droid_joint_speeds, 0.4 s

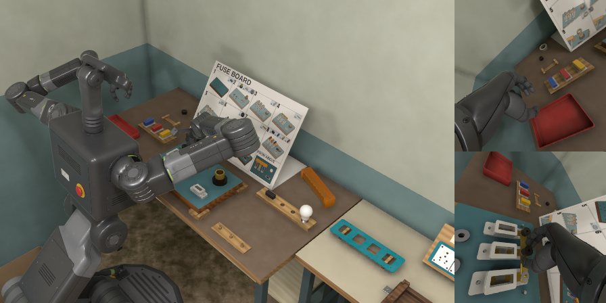R joints 118 27 -120 113 84 -30 26, 426 13 81, 0 0 -100, 42 91 0, 31, tips 16 24 125, 24 69 125, 7 69 125, -10 40 65, -21 39 59. L joints 142 103 -114 131 78 -80 29, 363 407 172, 0 0 -100, -100 0 0, 32, tips 15 -23 124, 24 -70 125, 7 -70 125, -10 -40 66, -21 -39 59. Torso joints 224. Base. Camera -507 -1193 1272, 53 58 -62, 74 -67 1

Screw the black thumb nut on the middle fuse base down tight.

[-0.48, 0.07, 0.55, -0.45, 1.16, -0.59, -2.23, 0.68, 0.000, 0.000, 0.000, 0.000, 0.000, 0.000, 0.000, 0.000, 0.000, 0.000, 0.000, 0.002, 0.000, 0.000, 0.000, 0.00, 0.00, 0.00, 0.00, 0.00, 0.00, 0.00, 0.66, 0.000, 0.000, 0.000, 0.000, 0.000, 0.000, 0.000, 0.000, 0.000, 0.000, 0.000, 0.000, 0.000, 0.000, 0.000, -0.001, 0.000, 0.000, 0.000]
